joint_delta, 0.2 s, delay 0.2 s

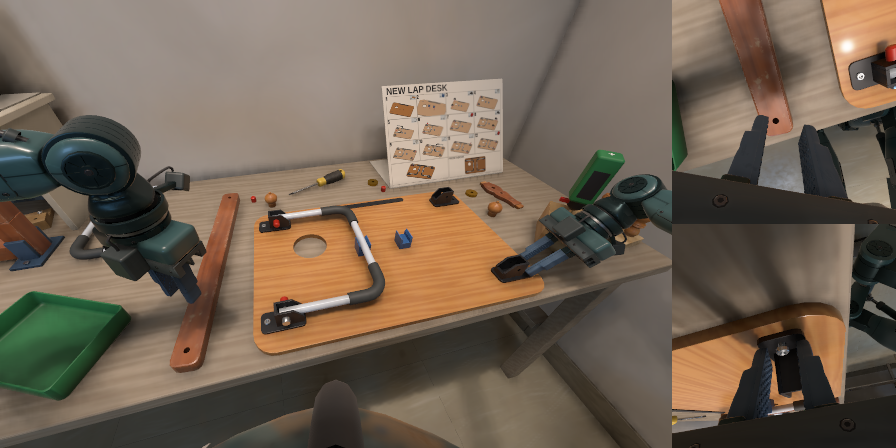R joints 70 62 -77 58 124 -91 75, 482 -403 33, -8 64 -76, -99 -13 -1, 23. L joints 113 61 -105 128 102 -87 -133, 346 226 133, -1 0 -100, -32 -95 1, 28. Torso joints 255. Base. Head 0 40. Camera 114 0 452, 77 0 -64, 0 -100 0

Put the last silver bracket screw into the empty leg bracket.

R558526515564464469577497 B500500500
